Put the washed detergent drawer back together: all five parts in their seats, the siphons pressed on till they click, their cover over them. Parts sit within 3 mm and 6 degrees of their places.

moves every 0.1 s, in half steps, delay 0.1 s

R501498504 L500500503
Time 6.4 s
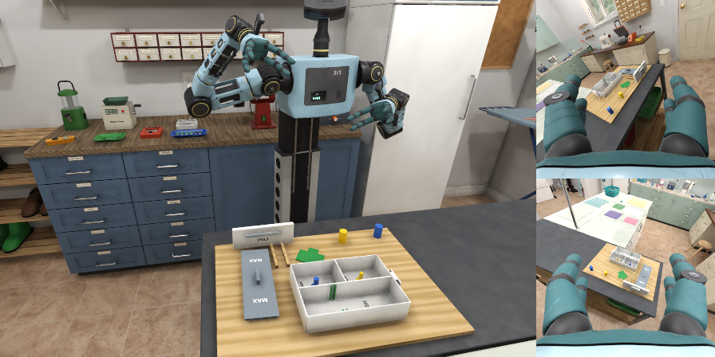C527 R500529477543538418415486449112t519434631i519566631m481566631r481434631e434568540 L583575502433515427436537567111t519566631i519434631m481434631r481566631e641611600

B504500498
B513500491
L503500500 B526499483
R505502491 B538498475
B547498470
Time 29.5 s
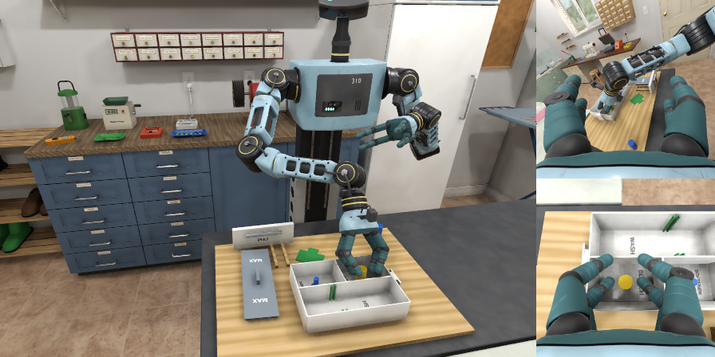C527 R555628386510576436401499484031t519476631i519523631m481524631r481476631e489591468 L575574452419515443451537579111t519566631i519434631m481434631r481566631e653611537

Rt500505500i500495500r500505500
R498498501t500504500i500495500m500495500r500505500
Rt500504500i500496500r500505500
Rt500501500i500499500m500499500r500501500
Rt500503499i500495498m500496499r500506498
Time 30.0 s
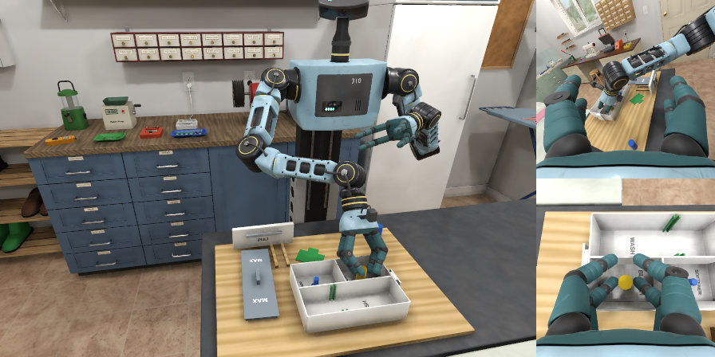C527 R555628386510576436401500484018t519483631i519517631m481518631r481482631e489591468 L575574452419515443451537579111t519566631i519434631m481434631r481566631e653611537

Rt500505498i500490496m500491497r500511496
Rt500507497i500488495m500488495r500514494
Rt500505498r500513495
hold
hold
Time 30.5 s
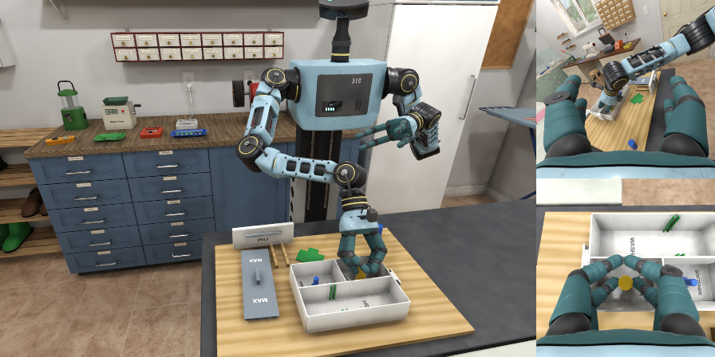C527 R555628385510576436401500484000t519490628i519505627m481516630r481483631e489591468 L575575452419515443451537579111t519566631i519434631m481434631r481566631e653611537

Ri500499500
R500496503
R500494503
R500492503
R500492503
R500492503
Rm500489496
hold
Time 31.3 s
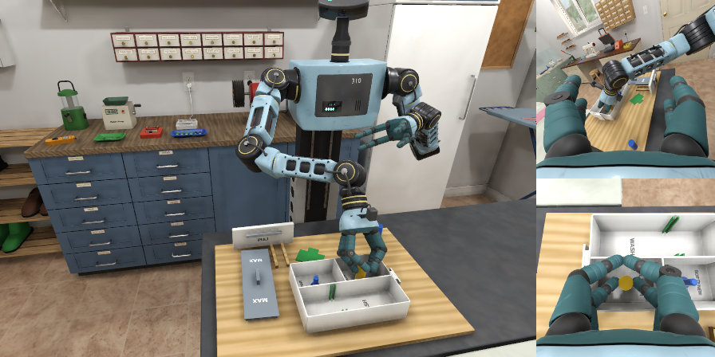C527 R555627386510576436401499484000t519490628i519505627m481516630r481484631e489590468 L575575452419515443451537579111t519566631i519434631m481434631r481566631e653611537

hold
R500502503i500501500 L512500498
R500506503t500496501i500505501m500494498r500507497 L528502490500498497500
R500506503t500490502i500514503m500503500r500498499 L560504483502496496500
Rt500486503i500519504m500508501r500492500 L592506481502492493500
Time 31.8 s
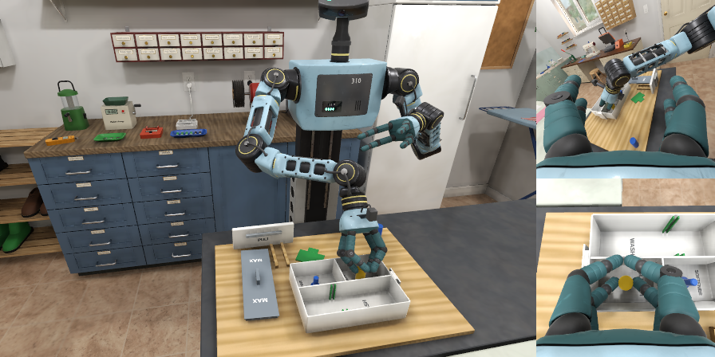C527 R555628386510576436401500484003t519488629i519507627m481517630r481483631e489590468 L578575451420515443451537579111t519566631i519434631m481434631r481566631e654611537

R500492503t500488502i500516503m500509501r500491500 L623504494503490490500e550468544
R500484503r500492501 L638500513504488489500e547466565
R500474503r500496500 L630494535504488489500e533470576
R500464503r500499500 L608490549504490489500
R497460502 L576492547
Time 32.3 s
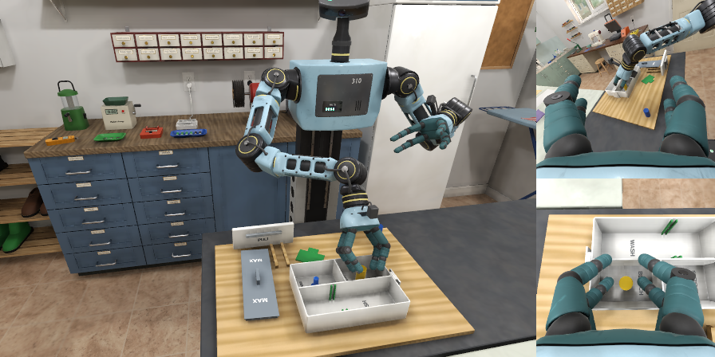C527 R555625386510576436401499484034t519475631i519524631m481525631r481474631e489590468 L604575452425522437448539576111t519566631i519434631m481434631r481566631e663604547

R497456502e497482487 L547496537502494493500
R497440500e498476484 L522498521
R498424501e499472483
R498410501e502468480 L501500504500500500500
R500410503e505468481
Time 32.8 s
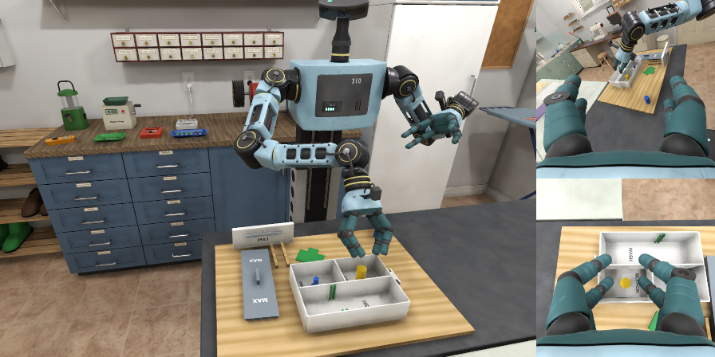C527 R555613386510576436401499484034t519474631i519525631m481526631r481474631e488586465 L612575457428526435447540575111t519566631i519434631m481434631r481566631e664602556

R500422503e506472482
R500442503
R498466501
hold
R498494501
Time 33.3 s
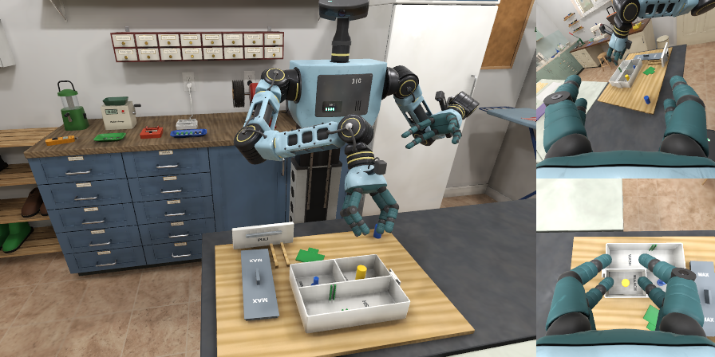C527 R555600386510576436401499484034t519474631i519525631m481526631r481474631e488581462 L612575458428525435447540575111t519566631i519434631m481434631r481566631e663602556

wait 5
R497500502 L498498504
hold
hold
hold
L498498501
R500498500497498500500
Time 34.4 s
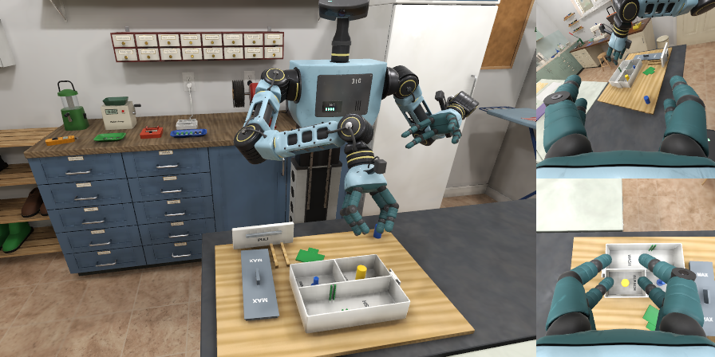C527 R555600386510576436401499484034t519474631i519525631m481526631r481474631e488581462 L612574458428525435447539575111t519566631i519434631m481434631r481566631e663602557

R504498492492494503500
R512498483483484508500
R522498473471474515500e504510505
R532496467457462524500e505518509
R545492464446452532500e506522511
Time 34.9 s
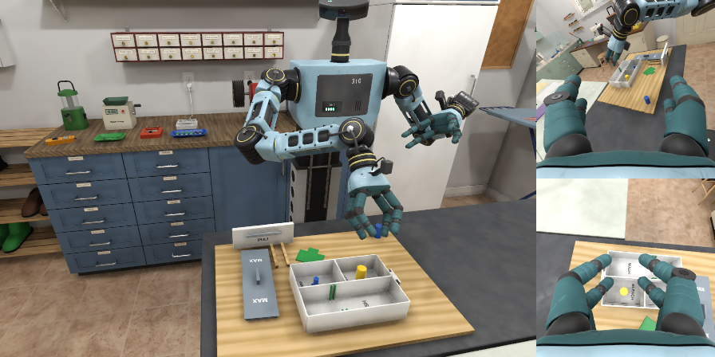C527 R557599382513569429404491474034t519474631i519525631m481526631r481474631e489581462 L612574458428525435447540575111t519566631i519434631m481434631r481566631e663602556

R558488467434440542500e504522512
R567474472421430552500e500524513
R564450477409426559500e492524516
R551414480397426566500e482520516
R535388490385428574500e474516518
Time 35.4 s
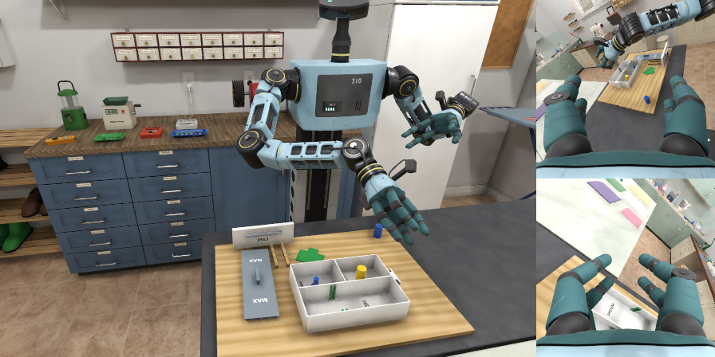C527 R570593374532533411434441454034t519474631i519525631m481526631r481474631e489586465 L612574458428525435447539575111t519566631i519434631m481434631r481566631e663602556

R522376508371432582500e467514519
R516382533360436591500e465512520
R513400561348442598500
R510430589336446602500
R508468613328448606500e466512525
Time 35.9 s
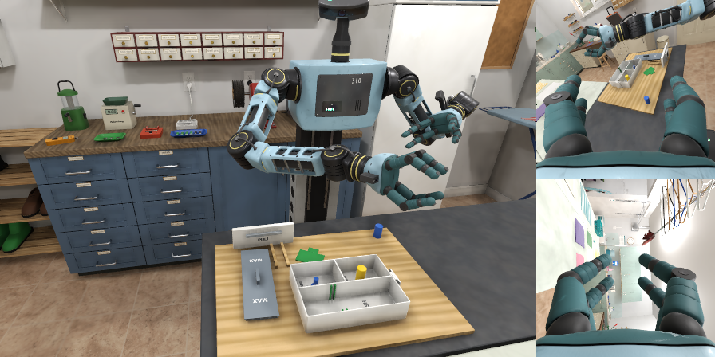C527 R576568379569484429500403523034t519474631i519525631m481526631r481474631e482588468 L612574458428525436447540575111t519566631i519434631m481434631r481566631e663602556

R515506638317448610500
R540532663301448610500
R564556677289448604500e498502501
R568574673281444594500e509502495
R555586653284438585500e514500492
